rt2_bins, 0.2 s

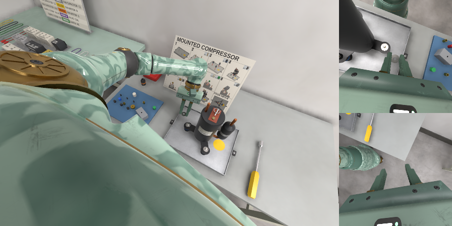R 340 -498 315, 20 25 -95, 77 -64 -1, 52. L 386 231 106, -50 -19 -84, -35 94 0, 21. Base. Head 44 59. Camera 93 47 665, 37 36 -86, 69 -72 0

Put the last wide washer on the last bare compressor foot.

0 128 128 128 128 128 128 134 156 106 130 128 127 142 255 128 128 128 128 128
